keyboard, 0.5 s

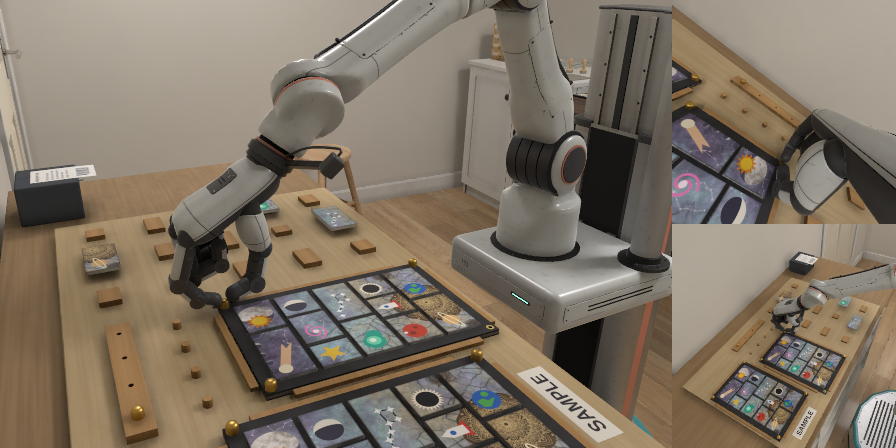R -152 416 711, -1 100 -1, -91 -1 -41, 0, tips 24 52 154, 26 79 157, 9 64 89, -15 61 80, -32 59 72. Base. Camera 442, 0 39 92, 100 0 0

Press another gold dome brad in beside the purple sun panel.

> d2 f7 w2
